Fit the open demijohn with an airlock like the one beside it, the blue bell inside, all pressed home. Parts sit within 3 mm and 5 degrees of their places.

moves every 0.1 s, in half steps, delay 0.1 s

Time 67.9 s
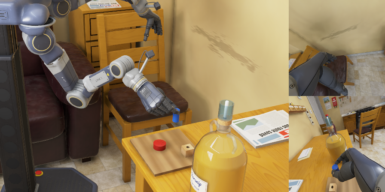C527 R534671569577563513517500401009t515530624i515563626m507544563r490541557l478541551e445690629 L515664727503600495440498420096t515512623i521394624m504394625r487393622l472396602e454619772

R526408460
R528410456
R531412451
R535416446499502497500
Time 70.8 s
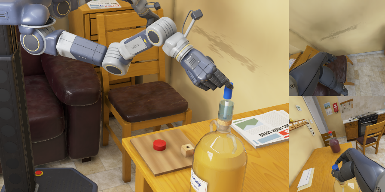C527 R564623519577562513516500401009t515530624i515563626m507545563r490542556l478542551e482637591 L515664727503600495440498420096t515512623i521394624m504394625r487393622l472396602e454619772

R498506499
R498510499
R497510501
R497508501
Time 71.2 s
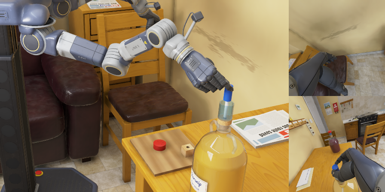C527 R564625519577563512516500401009t515530624i515563626m507545563r490542556l478542551e482638591 L515664727503600495440498420096t515512623i521394624m504394625r487393622l472396602e454619772

R497508501
R497508501
R496508502
R496508502
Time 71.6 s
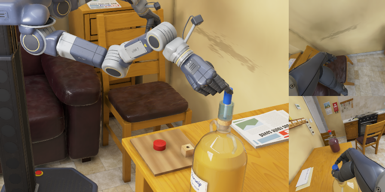C527 R564627519577563512516500401009t515530624i515563626m507545563r490542556l478542551e482639591 L515664727503600495440498420096t515512623i521394624m504394625r487393622l472396602e454619772

R497510501
R497510501
R497508501
R497506501
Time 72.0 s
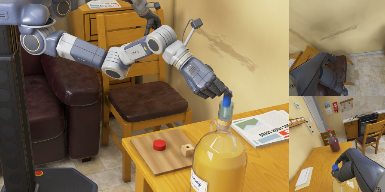C527 R564629519577563512516500401009t515530624i515563626m507545563r490542556l478542551e481641592 L515664727503600495440498420096t515512623i521394624m504394625r487393622l472396602e454619772

R497508501
R497508501
R497508501
R496510502
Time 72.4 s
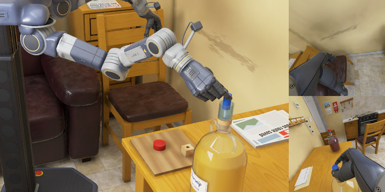C527 R564631519577563512516500401009t515530624i515563626m507545563r490542556l478542551e481642592 L515664727503600495440498420096t515512623i521394624m504394625r487393622l472396602e454619772

R496510502
R497508501t500509498r500501500
R497508501
R497508501
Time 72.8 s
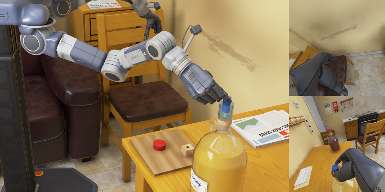C527 R564634519577563512516500401009t515530624i515563626m507545563r490543556l478542551e481644593 L515664727503600495440498420096t515512623i521394624m504394625r487393622l472396602e454619772

R497508501
R497504501
hold
hold
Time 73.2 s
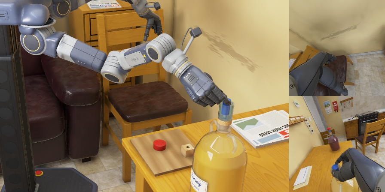C527 R564636519577563512516500401009t515530624i515563626m507545563r490543556l478542551e481645593 L515664727503600495440498420096t515512623i521394624m504394625r487393622l472396602e454619772

Rt500504499i501495499
Rt500499500i500499500
Rt500498500i500501500
Rt500497500i500503500
Rt500497500i500504500
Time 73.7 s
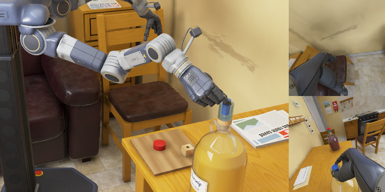C527 R564636519577563512516500401011t515528625i515565626m507545563r490543556l478542551e481645593 L515664727503600495440498420096t515512623i521394624m504394625r487393622l472396602e454619772

Rt500492500i500508500m500500502r500499502l500499501
Rt500485500i500514500m500499507r500498504l501497503
Rt500482500i500518500m499498507r500499503l500498505
Rm499499507r500499506l500499503
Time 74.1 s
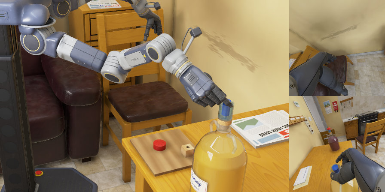C527 R564636519577563512516500401028t515517625i515577626m507544567r490541559l479539553e481645593 L515664727503600495440498420096t515512623i521394624m504394625r487393622l472396602e454619772

Ri500507499m499500505l500500502
Rr500499505l501500502
Rm500500502r500500502
Rr500500502l500500502
Rl500500502
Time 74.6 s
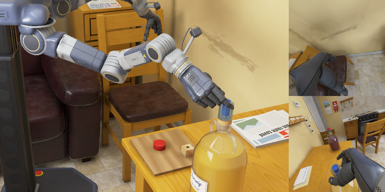C527 R564636519577563512516500401043t515507624i515587625m506543574r490541565l479539557e481645593 L515664727503600495440498420096t515512623i521394624m504394625r487393622l472396602e454619772

R497494501
R497488501l500500502
R497482501
R496476502
R494472510500498500500
